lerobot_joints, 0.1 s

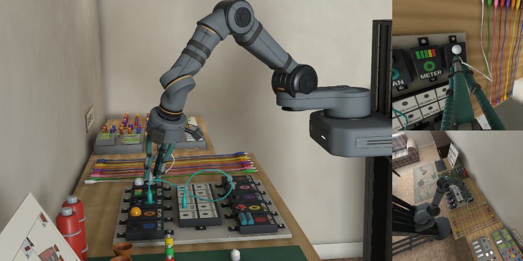R joints -1 -28 41 99 -50 49 5, 638 94 57, 26 -32 -91, 58 -70 41, 23. Torso joints 711. Camera 596 1640 515, -5 -98 -21, -100 6 -3
{"j1.pos": -1.0, "j2.pos": -27.5, "j3.pos": 41.1, "j4.pos": 98.8, "j5.pos": -50.2, "j6.pos": 48.8, "j7.pos": 4.8, "grip.pos": 18, "t1.pos": 711.5}

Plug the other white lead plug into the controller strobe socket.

{"j1.pos": -1.5, "j2.pos": -27.6, "j3.pos": 39.2, "j4.pos": 99.2, "j5.pos": -49.7, "j6.pos": 50.6, "j7.pos": 3.4, "grip.pos": 18, "t1.pos": 711.6}
